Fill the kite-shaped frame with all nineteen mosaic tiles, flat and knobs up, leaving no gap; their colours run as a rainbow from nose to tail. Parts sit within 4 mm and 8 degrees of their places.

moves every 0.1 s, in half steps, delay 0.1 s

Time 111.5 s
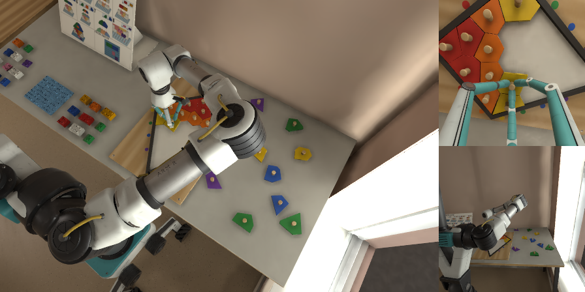C567 R450727376500600499422499437013t500488699i510506700m488507699e505625313

Rt500497500i502501500m498501500
Rt500496500i503502500m497502500
Ri504502500m498501500
Rt500498500
hold
R496496499
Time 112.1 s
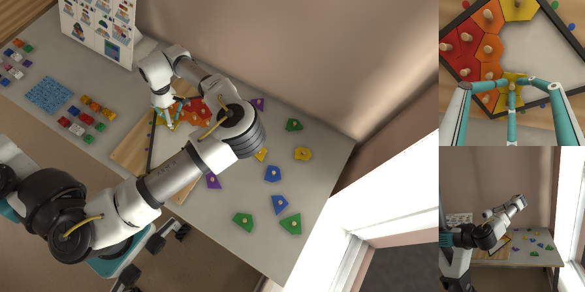C567 R450727376500600499422499437021t500483699i515509700m485509699e505625313

R496482499
R498466499
R505456497
R515456492
R537464483500496500500
R561470474500494500500
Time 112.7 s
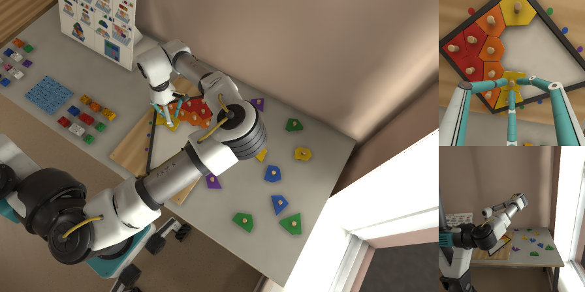C567 R452720375500600499422499437021t500483699i515509700m485509699e506622309

R592478463500492500500
R619486453500490500500e543506398
R636492446500488500500
R646494443501486498500
R648496442501486498500
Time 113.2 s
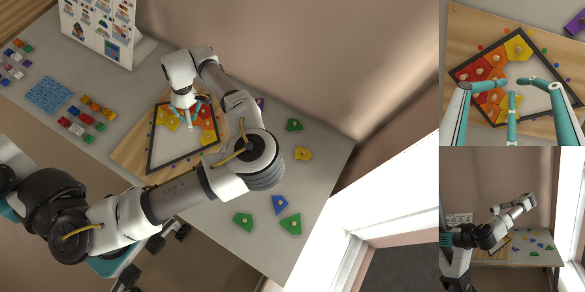C567 R475717366499600499427499432021t500483699i515509700m485509699e515623287

R651498441501486498500
R651498441501488498500
R649498440499486497500e512520409
R646498443499486497500
R638502447501488498500
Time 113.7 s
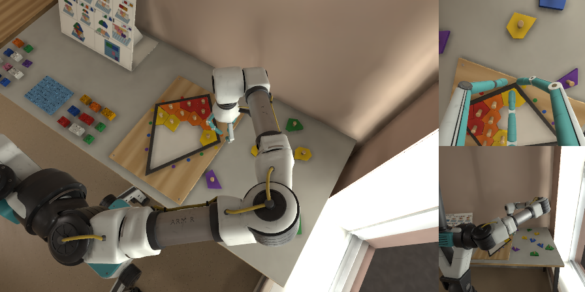C567 R507717354500600500434500425021t500483699i515509700m485509699e519628265

R619510453501490498500
R596520460501492498500
R564528473
R539530484499496497500
R517520493
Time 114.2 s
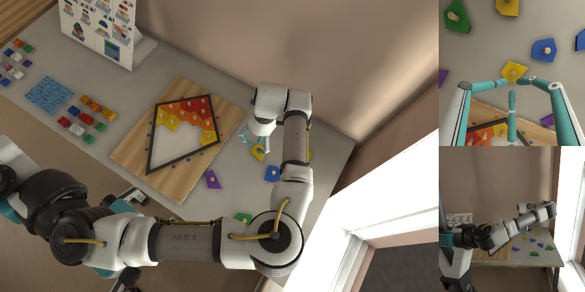C567 R530721345499600500439500421021t500483699i515509700m485509699e519633257

hold
hold
R498498499
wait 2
R497506501
R497518501
